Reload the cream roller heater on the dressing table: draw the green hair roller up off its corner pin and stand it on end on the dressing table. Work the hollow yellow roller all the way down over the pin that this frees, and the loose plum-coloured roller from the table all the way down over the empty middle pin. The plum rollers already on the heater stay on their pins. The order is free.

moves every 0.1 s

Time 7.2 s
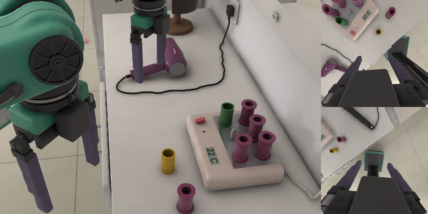C538 R469595328500600500446500416080e410548288 L494614423500600500446500416080e430548462

R498499500 L499499500500500500480
L501503495
L504510487
L508518477500501500500
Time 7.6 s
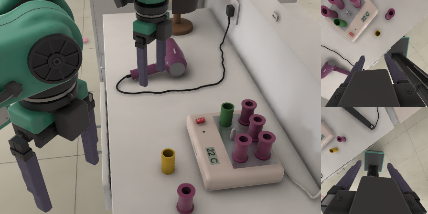C538 R468595328500600500446500416080e410548288 L495617420499600500446500416060e433549462

L513525468
L516530463
L516531461500501499500
L513527466
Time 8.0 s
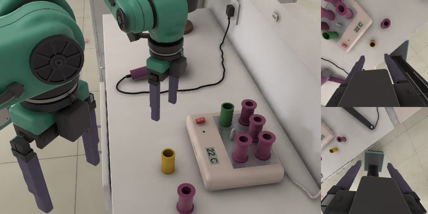C538 R469595328500600500446500416080e410548288 L502630404499600501445500417060e452556460

L510521474
R498499500 L508517479
L507515481e521523492
L508517481499500499500e518499485
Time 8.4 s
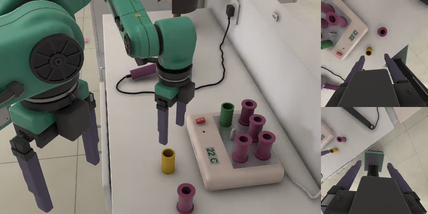C538 R469595328500600500446500416080e410548288 L506638396499600501445500417060e464568457

L510520478e519479475
L510522475499501499500e521477469
L511527472
L512532470499501499500
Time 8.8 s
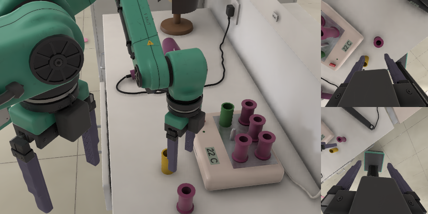C538 R469595328500600500446500416080e410548288 L511649385499600501444500417060e473559444

L509532475e521494460
L505527483499501499500
L502516492499501499500
L500505497
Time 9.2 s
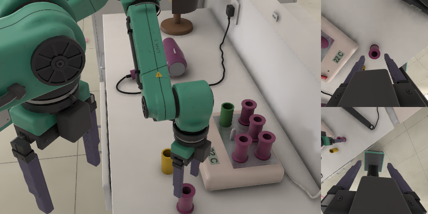C538 R469595328500600500446500416080e410548288 L513659378500600501443500418060e479559432

hold
hold
hold
hold
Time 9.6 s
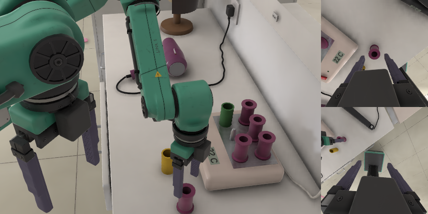C538 R469595328500600500446500416080e410548288 L513659378500600500443500418060e479559432

hold
L499498501
hold
L498498500
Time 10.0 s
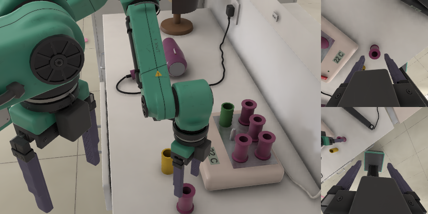C538 R469595328500600500446500416080e410548288 L513659378500600500443500418060e479559432

hold
hold
L499511500
L499522500
L499523499
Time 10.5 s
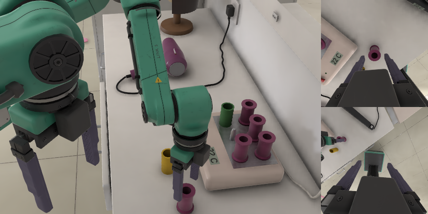C538 R469595328500600500446500416080e410548288 L513662378500600500443500418060e481560430

L499518499500500500497
L499512500
L498506500
L498502500499500500497
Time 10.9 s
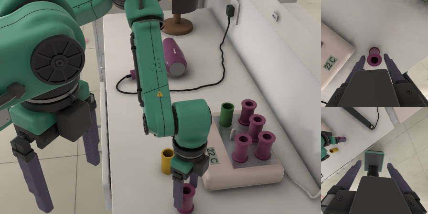C538 R469595328500600500446500416080e410548288 L513670378500600501443500418057e482562427

hold
L499499500500500499497
hold
L499499500500500500497
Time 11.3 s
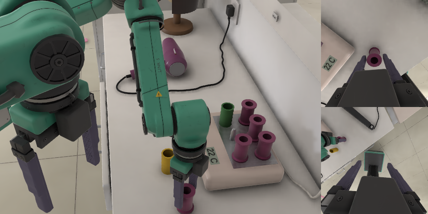C538 R469595328500600500446500416080e410548288 L513670378500600500443500418051e482563428

hold
L498499500500500500497
hold
L499499500500500500497
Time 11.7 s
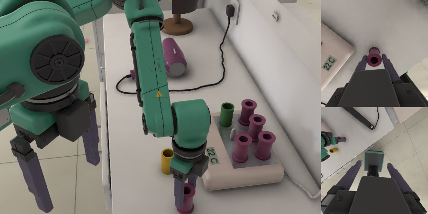C538 R469595328500600500446500416080e410548288 L513670378500600500443500418045e482563428

hold
L499499500500500500497
hold
L499499500500500500497
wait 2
L498499500500500499497
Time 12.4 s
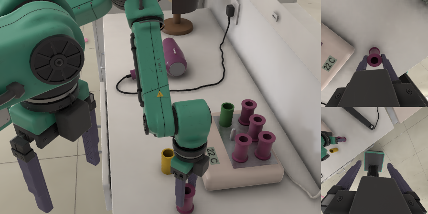C538 R469595328500600500446500416080e410548288 L513670378500600500443500418040e482563428

L498497500
L499488500
L499476501
L501462503
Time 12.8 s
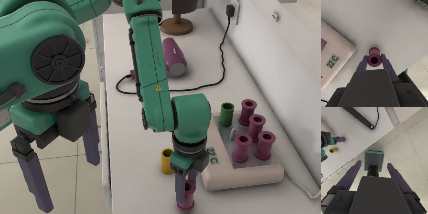C538 R469595328500600500446500416080e410548288 L513667378500600500443500418040e481561430

L503453506
L507450512
L512453518
L518461526
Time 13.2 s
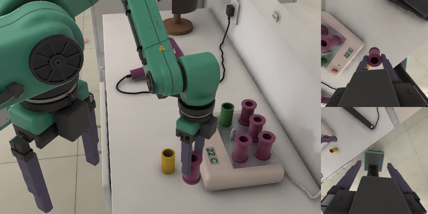C538 R469595328500600500446500416080e410548288 L517645383501600499443500418040e475557439

L523470533
L527481539
L530490541
L531496543
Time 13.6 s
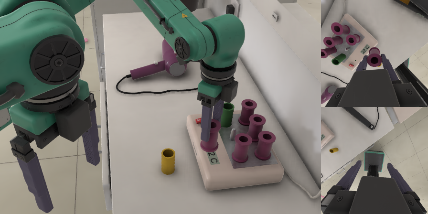C538 R469595328500600500446500416080e410548288 L529636399500600499443499418040e472560445

L531499543
L531501543
L529502541
L523505533
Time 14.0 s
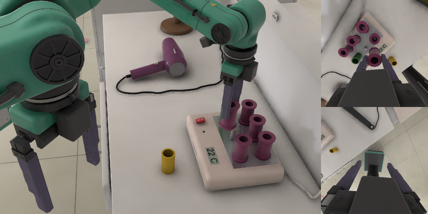C538 R469595328500600500446500416080e410548288 L541637414500600499443499418040e474562444

L516507523
L508504512
hold
L499498500
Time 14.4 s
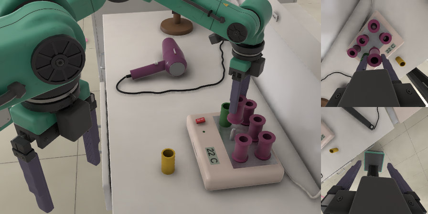C538 R469595328500600500446500416080e410548288 L547639423500600499443499418040e476564442

hold
L499501500
L499513500
L500525500501500500500
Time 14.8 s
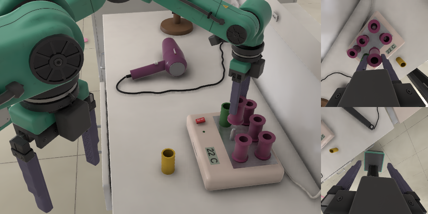C538 R469595328500600500446500416080e410548288 L547640423500600500443500418040e476564441

L500530500
L499528499
L498523499
L498516500
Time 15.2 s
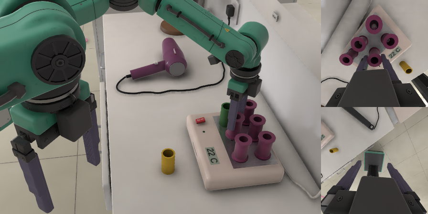C538 R469595328500600500446500416080e410548288 L547654423500600501443500418040e479568439

L498510500
L499506500500500500515
hold
L498500499
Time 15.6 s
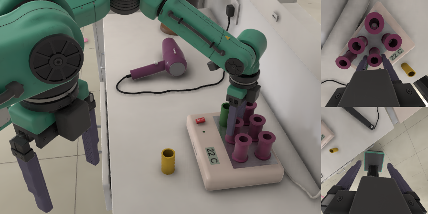C538 R469595328500600500446500416080e410548288 L547658423500600501443500418054e480569438

hold
hold
hold
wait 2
L497498500
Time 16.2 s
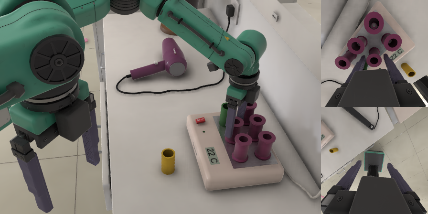C538 R469595328500600500446500416080e410548288 L547658423500600501443500418055e480569438

hold
hold
hold
L498490499
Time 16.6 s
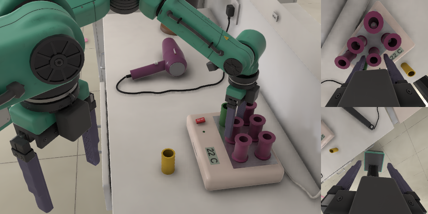C538 R469595328500600500446500416080e410548288 L547658423500600501443500418055e479569438

L498481500500500499497
L497472507
L495468515
L494477527
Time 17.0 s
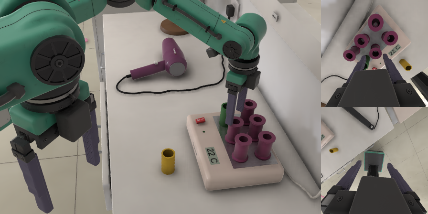C538 R469595328500600500446500416080e410548288 L547647426501600500443501418052e476567443

L493491535
L494502531500500501500
L495506520
L496504510501500500497
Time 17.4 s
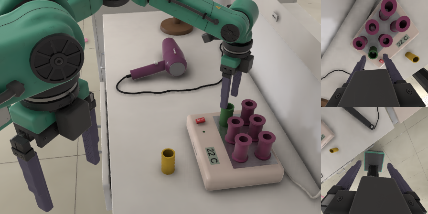C538 R469595329500600500446500416080e410548288 L545647438500600500443500418052e472570449

hold
hold
hold
hold
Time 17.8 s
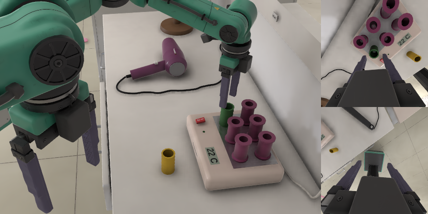C538 R469595328500600500446500416080e410548288 L545647439500600500443500418049e472570449

hold
L499510500
L500521500
L500522500
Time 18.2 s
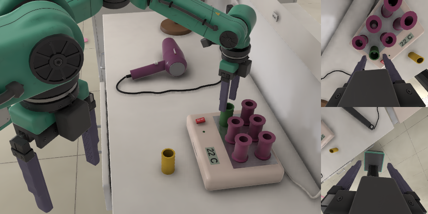C538 R469595328500600500446500416080e410548288 L545650439500600500443500418049e473570448

L499517500500500500497
L498511500
L498506500
hold
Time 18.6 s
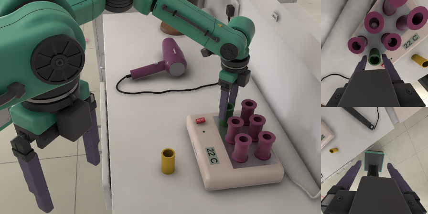C538 R469595328500600500446500416080e410548288 L545658439500600500443500418046e475572446

L498499500500500500497
hold
L499499499500500500497
hold
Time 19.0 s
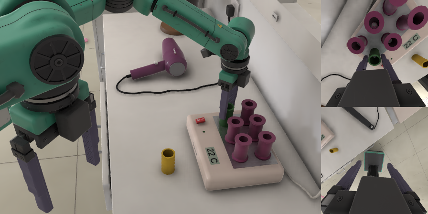C538 R469595328500600500446500416080e410548288 L545658439500600500443500418040e475572446

L498498500500500499497
hold
L498499500500500500497
hold
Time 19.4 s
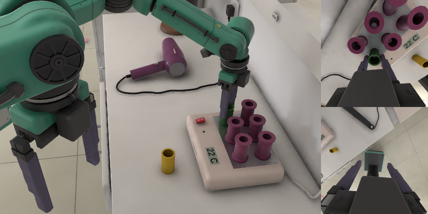C538 R469595328500600500446500416080e410548288 L545658439500600500443500418036e475572446

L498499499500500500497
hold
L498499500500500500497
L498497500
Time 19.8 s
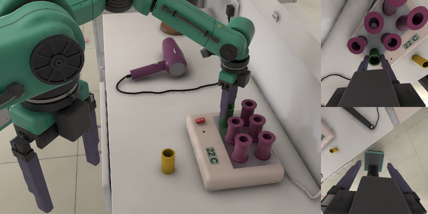C538 R469595328500600500446500416080e410548288 L545658439500600500443500418035e475572446

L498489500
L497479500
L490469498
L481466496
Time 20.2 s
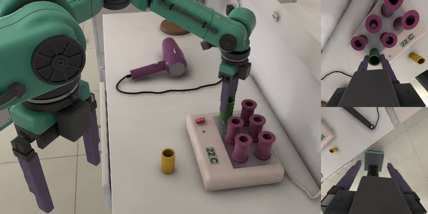C538 R469595328500600500446500416080e410548288 L545652439500600500443500418036e472571450

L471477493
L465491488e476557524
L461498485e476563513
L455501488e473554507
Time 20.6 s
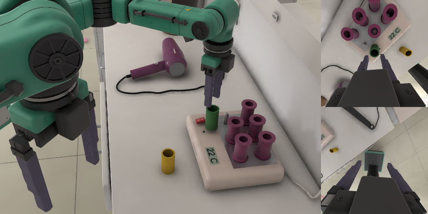C538 R469595328500600500446500416080e410548288 L531644434501600500443501418034e461592460

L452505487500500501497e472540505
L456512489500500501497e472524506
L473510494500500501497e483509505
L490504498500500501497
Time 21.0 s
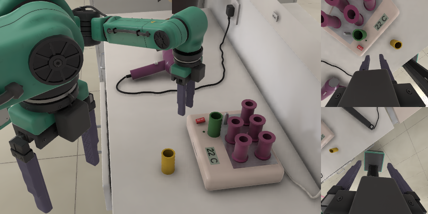C538 R469595328500600500446500416080e410548288 L516647430501600500443501418028e449605462

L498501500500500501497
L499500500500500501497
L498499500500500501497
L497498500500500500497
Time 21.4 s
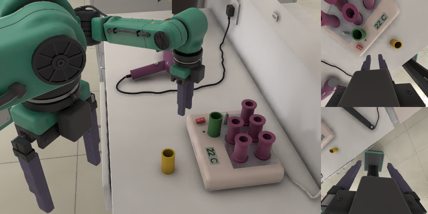C538 R469595328500600500446500416080e410548288 L515648430500600500443500418022e450604462

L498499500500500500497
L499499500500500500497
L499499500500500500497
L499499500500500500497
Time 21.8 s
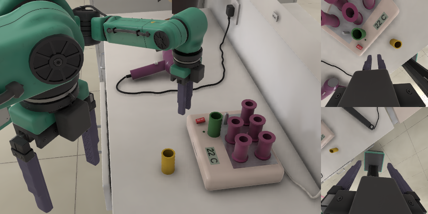C538 R469595328500600500446500416080e410548288 L515648430500600500443500418016e450604462

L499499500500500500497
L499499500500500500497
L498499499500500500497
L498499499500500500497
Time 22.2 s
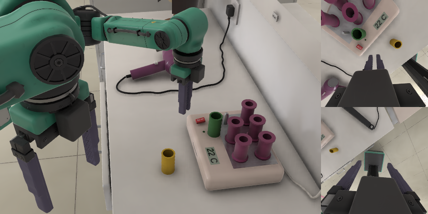C538 R469595328500600500446500416080e410548288 L515648430500600500443500418010e450604462

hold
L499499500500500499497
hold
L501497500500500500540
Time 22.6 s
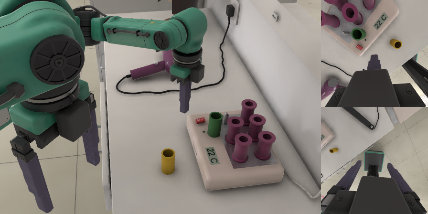C538 R469595328500600500446500416080e410548288 L515648430501600500443500418000e449605462

L509492500500500500540
L521490499500500500540
L536493497500500500523
L543498497
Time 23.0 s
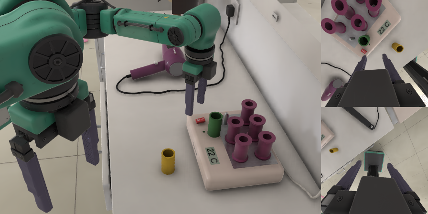C538 R469595328500600500446500416080e410548288 L524646429499600500443499418048e458596461

L536503499
L524504501
L511502500
hold
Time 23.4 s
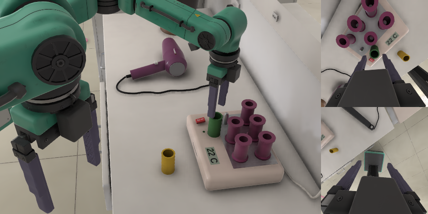C538 R469595328500600500446500416080e410548288 L536647429499600500443500418048e467577456

L498499500
hold
L498503500
L498512500
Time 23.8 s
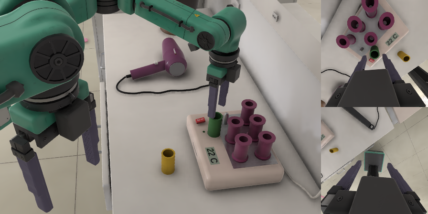C538 R469595328500600500446500416080e410548288 L536648429500600500443500418048e467577456

L498520500
L498520500
L499516500500500500497
L499510500
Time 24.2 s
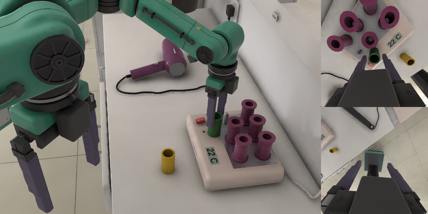C538 R469595328500600500446500416080e410548288 L536657429499600500443500418048e468575454

L498505500500500499500
L498501500500500499497
hold
L498498500500500500497
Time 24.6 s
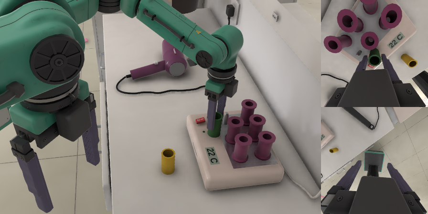C538 R469595328500600500446500416080e410548288 L536658429500600500443500418042e469575454

hold
L498498499500500500497
hold
L498499500500500500497
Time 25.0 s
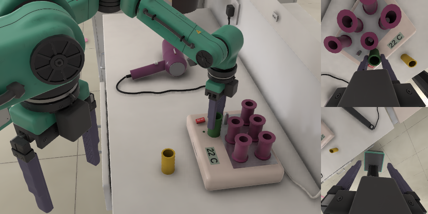C538 R469595328500600500446500416080e410548288 L536658429500600500443500418036e469575454

L498497500
L496490500500500500497
L490485500
L477488499e478547518
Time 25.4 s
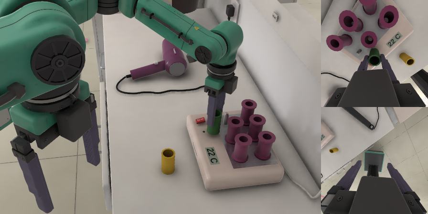C538 R469595328500600500446500416080e410548288 L535655429500600500443500418035e466579457

L465493497e469560517
L457497498e468550511
L453500499501500500497
L457510499
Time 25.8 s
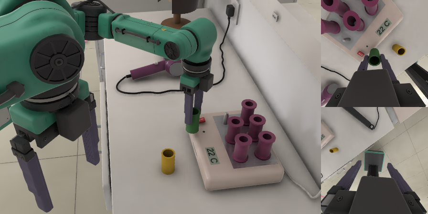C538 R469595328500600500446500416080e410548288 L521653428501600499443500418035e452602462

L464522499
L476527499
L489525499
L496515500
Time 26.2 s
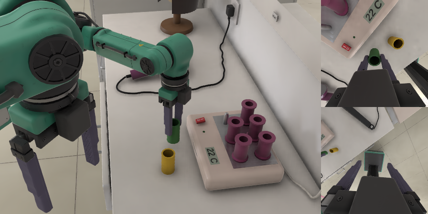C538 R469595328500600500446500416080e410548288 L508664427501600500443500418035e442609463

L498505500
hold
hold
hold
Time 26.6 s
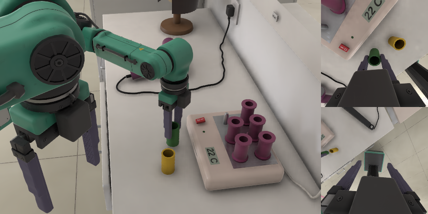C538 R469595328500600500446500416080e410548288 L508665428500600500443500418035e442609463

hold
L500500500
hold
hold
hold
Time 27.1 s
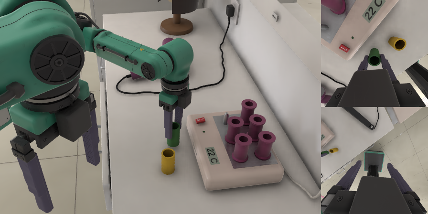C538 R469595328500600500446500416080e410548288 L508665428500600500443500418035e442609463

L499506499
L499513499
L499512500
L498508500500500500515
